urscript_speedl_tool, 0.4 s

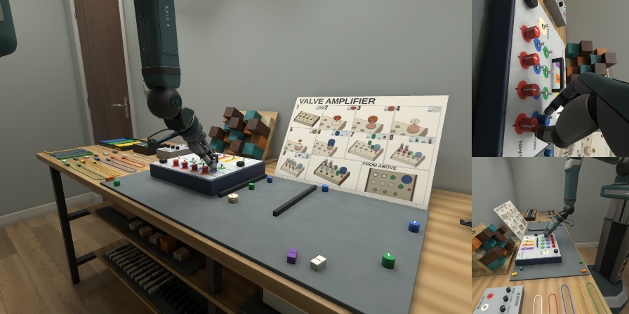R -69 187 696, 54 84 5, -5 -3 100, 10, tips 15 29 124, 15 65 125, 6 43 66. Base. Camera 266, 0 23 97, 100 1 0

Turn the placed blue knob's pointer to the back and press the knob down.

speedl(in_tool([-0.017, -0.003, 0.000, 0.63, 0.90, 0.60]), a=5)
rq_move(225)
set_thumb([0.000, 0.000, 0.000])
set_index([0.000, 0.000, 0.000])
set_middle([0.000, -0.002, 0.011])
set_base([0.000, 0.000, 0.000])
